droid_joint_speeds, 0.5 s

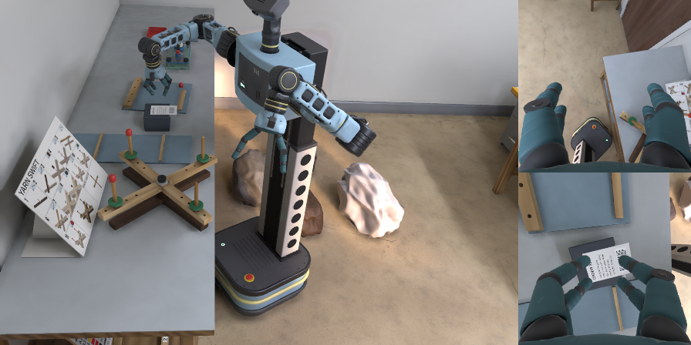R joints 114 104 -118 124 -100 102 60, 289 -449 168, -19 -12 -97, -77 64 7, 37, tips 19 -27 131, 19 26 131, -19 26 131, -19 -27 131. L joints 136 90 -94 114 -97 110 -23, 402 470 436, 42 24 -88, 73 -67 16, 112, tips 19 66 131, 19 -66 131, -19 -66 131, -19 66 131. Torso joints 752. Base. Camera 1021 1295 1196, -47 -63 -61, -83 55 7

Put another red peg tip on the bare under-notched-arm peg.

[-0.49, 0.51, 0.21, 0.09, -0.11, -0.11, 0.28, 0.67, 0.000, 0.000, 0.000, 0.000, 0.000, 0.000, 0.000, 0.000, 0.000, 0.000, 0.000, 0.000, 0.00, 0.00, 0.00, 0.00, 0.00, 0.00, 0.00, 0.00, 0.000, 0.000, 0.000, 0.000, 0.000, 0.000, 0.000, 0.000, 0.000, 0.000, 0.000, 0.000, 0.001, 0.000, 0.000, 0.000]
